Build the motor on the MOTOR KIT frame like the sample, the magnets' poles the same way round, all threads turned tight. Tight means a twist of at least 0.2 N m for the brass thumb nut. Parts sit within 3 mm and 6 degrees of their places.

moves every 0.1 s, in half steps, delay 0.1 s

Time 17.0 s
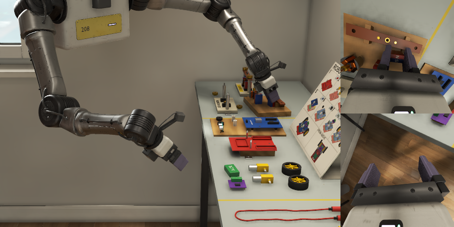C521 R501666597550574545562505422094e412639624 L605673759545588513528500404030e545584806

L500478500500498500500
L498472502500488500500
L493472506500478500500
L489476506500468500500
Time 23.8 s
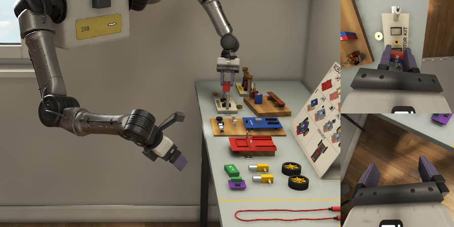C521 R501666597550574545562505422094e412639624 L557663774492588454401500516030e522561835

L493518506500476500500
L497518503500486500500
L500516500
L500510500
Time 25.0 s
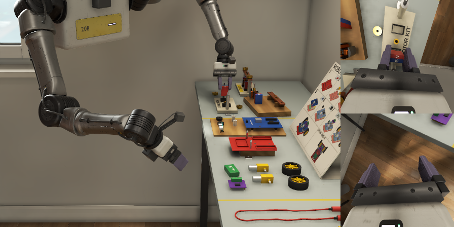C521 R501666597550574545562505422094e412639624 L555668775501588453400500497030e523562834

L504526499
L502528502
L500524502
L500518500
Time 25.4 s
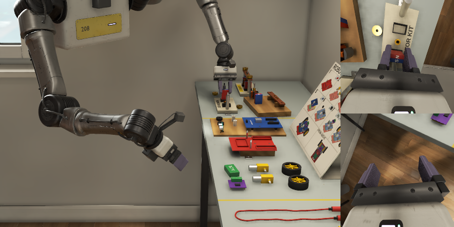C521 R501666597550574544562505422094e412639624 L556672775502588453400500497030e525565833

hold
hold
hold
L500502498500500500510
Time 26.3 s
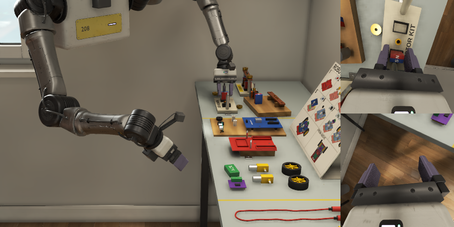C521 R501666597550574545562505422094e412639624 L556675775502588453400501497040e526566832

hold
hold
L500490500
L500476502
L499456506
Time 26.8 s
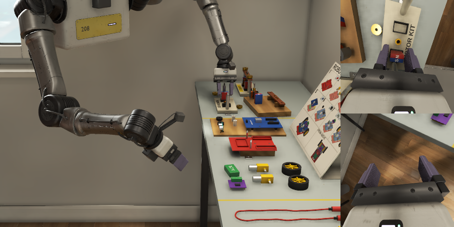C521 R501666597550574544562505422094e412639624 L556673775502588453400501497040e526566832

L500442508500502500500
L503448505500512500500
L506464499498522500500
L511482494496530501500
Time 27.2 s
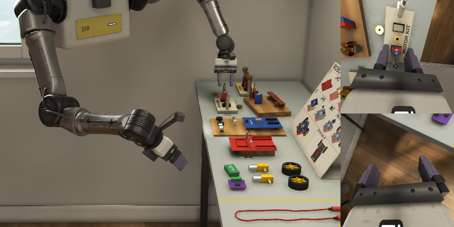C521 R501666598550574545562505422094e412639624 L556663777499588453400501502040e521559836

L510492492498532500500
L507498494498522500500
hold
L500500500500502500500
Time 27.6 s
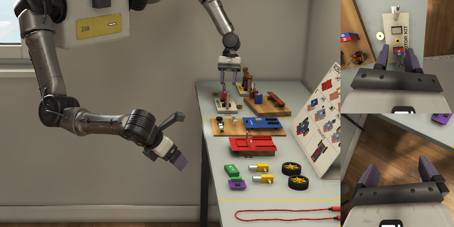C521 R501666597550574544562505422094e412639624 L558661775491587452402501520040e522561835

L500500500
hold
L500500500500502500500
L503500497500514500500
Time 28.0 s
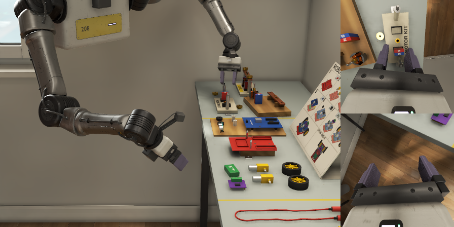C521 R501666597550574544562505422094e412639624 L558661775490587452402501521040e522561835

L509500494498530500500
L512498491498538500500
L512498491498538502500
L513498493498538502500
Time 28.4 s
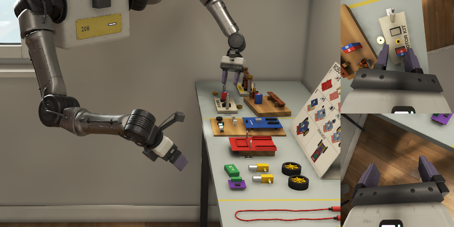C521 R501666597550574544562505422094e412639624 L560661774480587455409501541040e524563833

L513498493497538503500
L513498493498538500500
L513500493498538500500
L511500494498538502500
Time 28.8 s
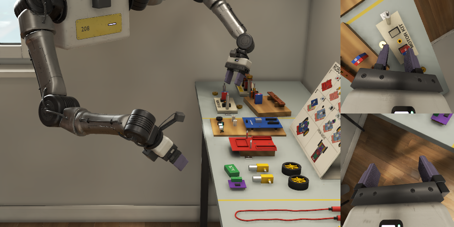C521 R501666597550574544562505422094e412639624 L562661773469586460422501562040e529567830

L511500494498536502510
L513498493498538502500
L513498495498538502500
L513500495500538502500
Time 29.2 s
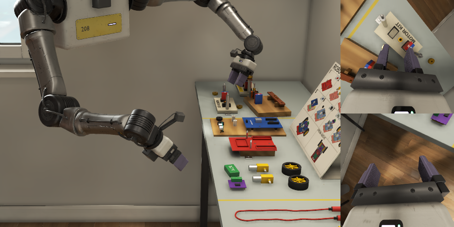C521 R501666597550574544562505422094e412639624 L565661771456585470445501583044e533571825

L513500493500538502500
L513500495500538502500
L513500495498538502500
L515500495498538502500
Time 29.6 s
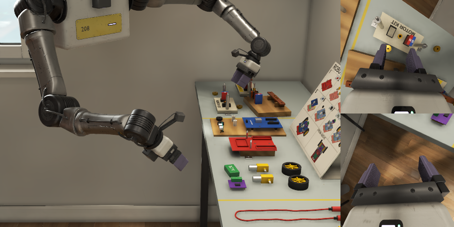C521 R501666597550574544562505422094e412639624 L567660771449584482467500594050e537576820

L515500495500536502500
L515500495500536502500
L515500495500538502500
L516500497501538504500
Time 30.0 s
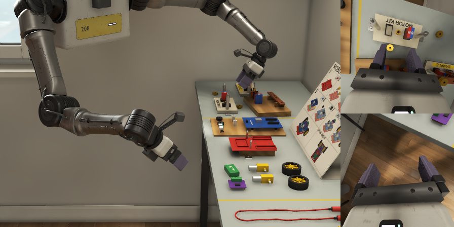C521 R501666597550574544562505422094e412639624 L571660769444583498497500600050e541579814

L516500497501538504500e518508468
L515500495500538502500
L515500495502538502500
L516500497502538502500
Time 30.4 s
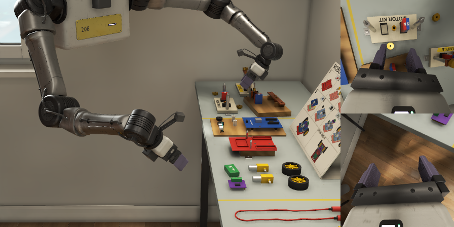C521 R501666597550574544562505422094e412639624 L574660769444582514525500597050e545582807

L516502497500538502500
L518502496500538502500
L517502494502538502500
L517502494502538502500
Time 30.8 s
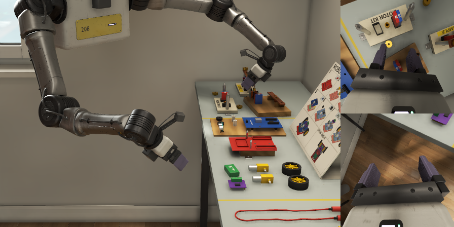C521 R501666597550574544562505422094e412639624 L577661768448581528548500588050e547584801

L517504494502538502500
L518504496502538502500
L520504496502538502500
L520504496502538502500
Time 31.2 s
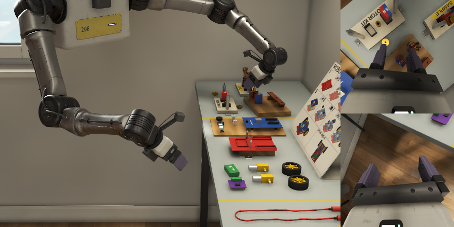C521 R501666597550574544562505422094e412639624 L582661767459580544573500568050e549585796

L519504494502538502500
L517504494502536502500e506496482
L517504494502536502500
L519504494502536502500
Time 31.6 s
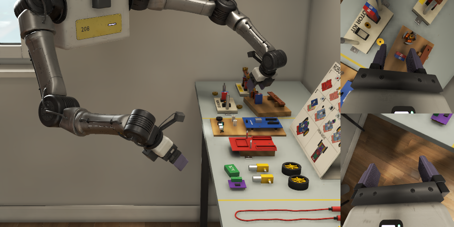C521 R501666597550574544562505422094e412639624 L586662766471578555589500546050e550586793

L517504494502536502500
L515502495502530500500
L511502496502524500500
L509502496500516500500
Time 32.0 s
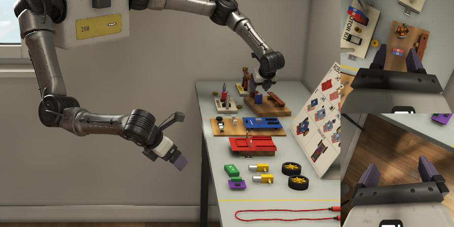C521 R501666597550574545562505422094e412639624 L589663765485577562597500524050e551586790

L505502497500510500500
hold
hold
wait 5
L499508506
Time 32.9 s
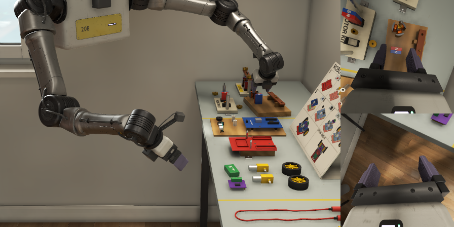C521 R501666597550574545562505422094e412639624 L590663764489577563598500518050e551586790

L497518513
L496530519
L496538521
L497532517
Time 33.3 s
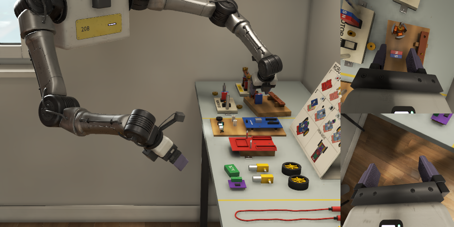C521 R501666597550574545562505422094e412639624 L590667767489577563598500518050e551587790

L498520511
L499508504
hold
hold
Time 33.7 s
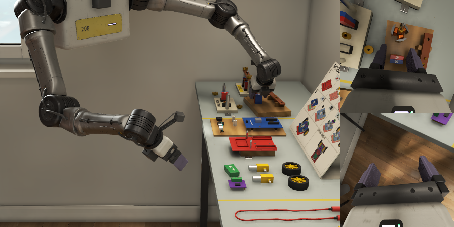C521 R501666597550574544562505422094e412639624 L589672769489577563598500518050e550589790

L500500500500500500460
L500500500500500500460
L500500500500500500460
L500500500500500500460
L500500500500500500466
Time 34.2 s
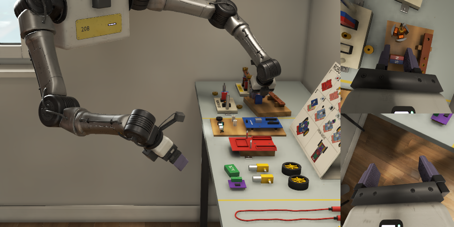C521 R501666597550574545562505422094e412639624 L589672769489577563598500518031e550589790

hold
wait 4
L500490500
L500480500500502500500
L500474498500512500500
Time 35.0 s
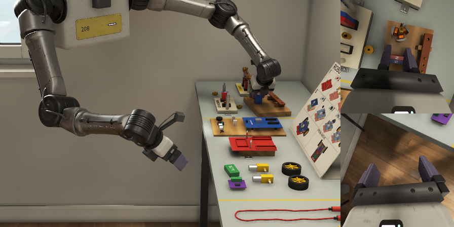C521 R501666597550574545562505422094e412639624 L589671769489577563598500518030e550589791

L498474498500522500500
L494478499500530502500
L492484500500536502500
L494488499500538500500
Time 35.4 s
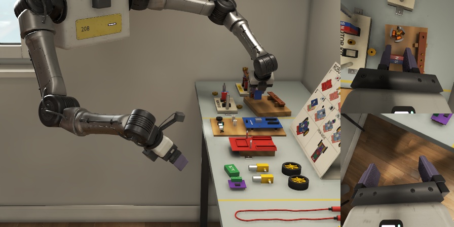C521 R501666597550574545562505422094e412639624 L589666769496577564600500507030e550585795

L493488497500538500500e496484519
L493488497500538500500e494484522
L493490497500534500500e494488520
L496494501500522500500e495492515
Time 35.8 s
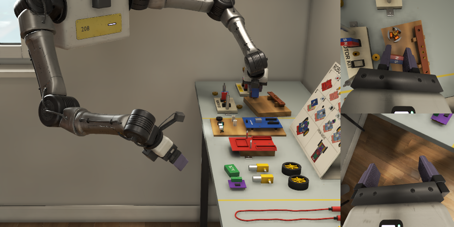C521 R501666597550574545562505422094e412639624 L587664769513577562598500479030e548582800

hold
hold
hold
L498494498500516500500
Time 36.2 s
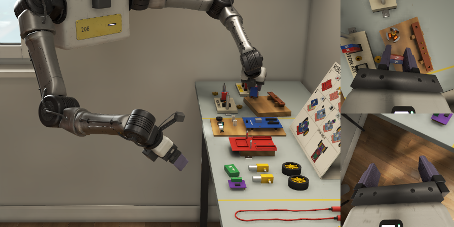C521 R501666597550574545562505422094e412639624 L586663768522577560594500466030e548581802

L495490497500530500500
L491488496500538500500
L493488495500538500500
L493488495500538500500
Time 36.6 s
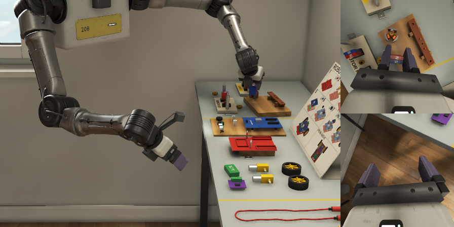C521 R501666597550574545562505422094e412639624 L585661768532577555586500450030e546580805

L493488495500538500500
L491488496500538500500
L491490496500538500500
L489492496500538500500
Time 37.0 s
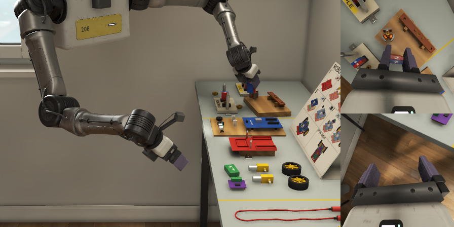C521 R501666597550574545562505422094e412639624 L584659767546577544569500428030e543577811

L489494494500538500500
L489496494500538500500
L486498493500538500500
L485498495500538500500
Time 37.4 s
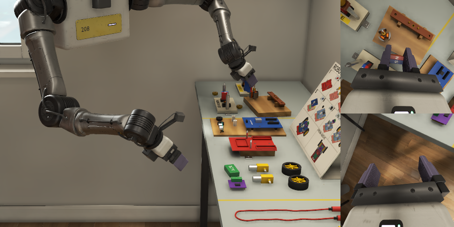C521 R501666597550574545562505422094e412639624 L581657766557577530546500411030e539575817

L485500495500538500500
L487500495500538500500
L486500493500538500500
L484500493498538500500
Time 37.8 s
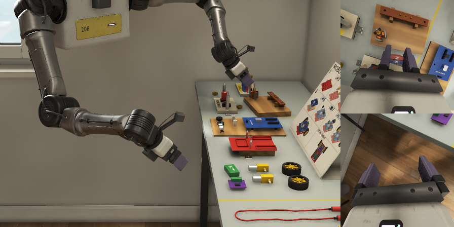C521 R501666597550574545562505422094e412639624 L579657765562577515523500403030e535573823

L482500494498538500500
L482498494500538500500
L484498493500538500500
L484500493500538502500
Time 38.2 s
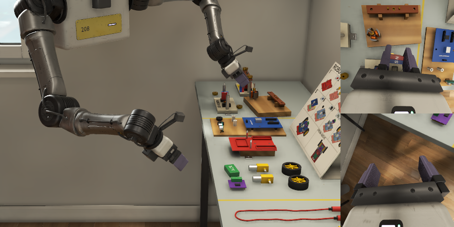C521 R501666597550574545562505422094e412639624 L575657763564577495491500400030e531571827

L482500494500538502500
L482500494500538500500
L482502494500538500500
L483504495500538500500
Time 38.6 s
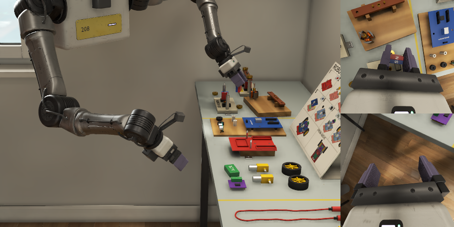C521 R501666597550574545562505422094e412639624 L571657761559577477464500407030e527568831

L485504495500538500500e484494514
L485506495500538500500e488496513
L483508495500538500500e491496508
L483508495500538500500e495494505
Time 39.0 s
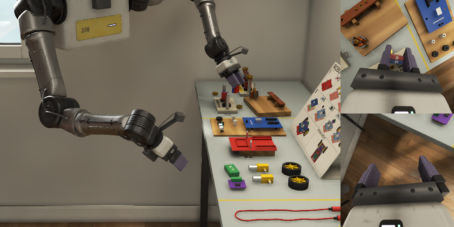C521 R501667597550574545562505422094e412640624 L568658760551577462439500420030e524567834

L485510495498538500500e498494502
L485510495498538500500e500496500
L483510497500538500500
L483510497500536500500
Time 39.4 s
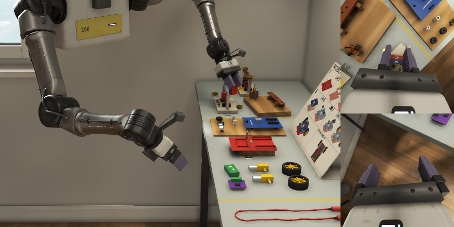C521 R501666597550574544562505422094e412639624 L564660759538577448420500441030e524566834

L483508495500534500500
L487506497500528500500
L489506498500522502500
L492504500500518500500
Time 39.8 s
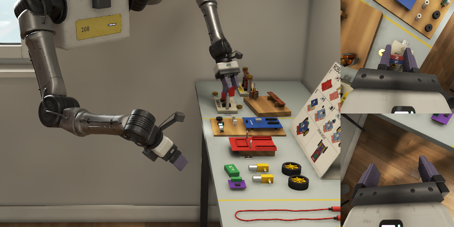C521 R501666597550574544562505422094e412639624 L561662758525577441408500462030e526564832

L492504500500516500500
L494504499500516500500
L490506500500520500500
L488506501500526500500
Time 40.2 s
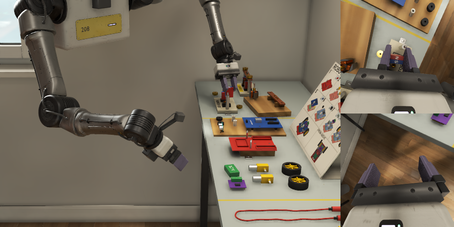C521 R501666597550574544562505422094e412639624 L559663758517577438404500474030e529562829

L488510501502528500500
L487516499502524500500
L491520498500518500500
L496518499
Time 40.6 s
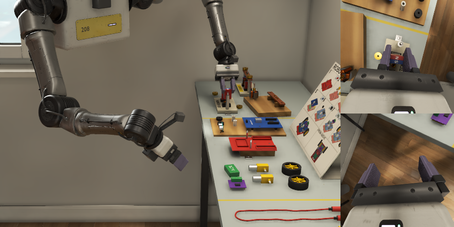C521 R501666597550574544562505422094e412639624 L557665758506577437400500490030e532562827

L498514502
L500506500500500500500
hold
hold
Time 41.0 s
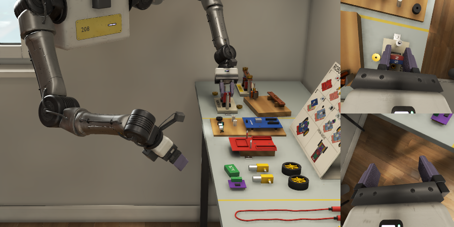C521 R501666597550574545562505422094e412639624 L556668758503577436400500496030e532565827

hold
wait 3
L500504500500502500500
L500512500
L500520498498502500500
